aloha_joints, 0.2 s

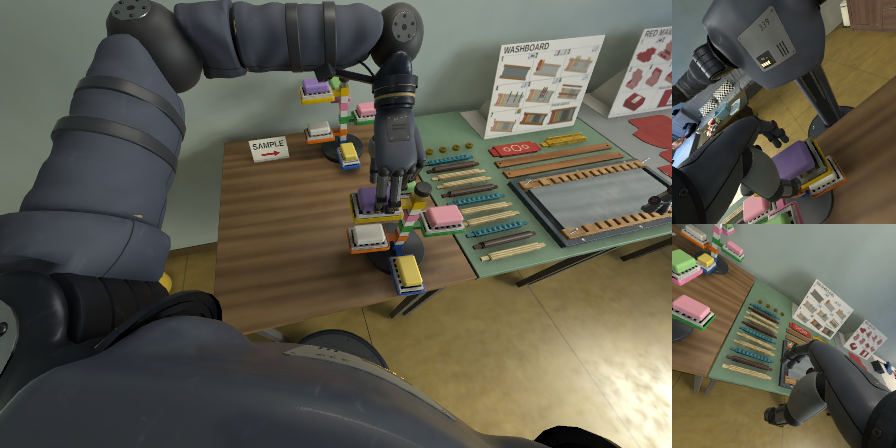R joints 114 94 -91 119 93 -75 12, 430 -402 1099, 0 0 -100, 97 26 0, 70, tips 15 4 125, 23 89 126, 6 89 125, -10 40 66, -21 39 60. L joints 105 24 -97 93 142 -88 -89, 400 32 1061, -3 0 -100, 91 41 -2, 56, tips 15 -11 124, 24 -82 125, 6 -82 125, -10 -41 62, -22 -40 55. Torso joints 679. Base. Head 18 57. Camera 117 21 1377, 51 17 -84, 31 -95 0
[1.827, 0.418, -1.689, 1.616, 2.472, -1.539, -1.548, 0.58, 0.015, -0.011, 0.124, 0.024, -0.082, 0.125, 0.006, -0.082, 0.125, -0.010, -0.041, 0.062, -0.022, -0.040, 0.055, 1.997, 1.640, -1.583, 2.075, 1.623, -1.311, 0.203, 0.73, 0.015, 0.004, 0.125, 0.023, 0.089, 0.126, 0.006, 0.089, 0.125, -0.010, 0.040, 0.066, -0.021, 0.039, 0.060, 0.679, 0.000, 0.000, 0.000, 0.314, 1.001]

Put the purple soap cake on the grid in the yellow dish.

[1.882, 0.484, -1.677, 1.618, 2.514, -1.614, -1.562, 0.61, 0.015, -0.011, 0.124, 0.024, -0.083, 0.125, 0.006, -0.084, 0.125, -0.010, -0.040, 0.065, -0.021, -0.040, 0.056, 1.999, 1.637, -1.581, 2.077, 1.623, -1.315, 0.208, 0.74, 0.015, 0.004, 0.125, 0.023, 0.090, 0.126, 0.006, 0.089, 0.125, -0.010, 0.040, 0.066, -0.021, 0.039, 0.059, 0.678, 0.000, 0.000, 0.000, 0.314, 1.001]
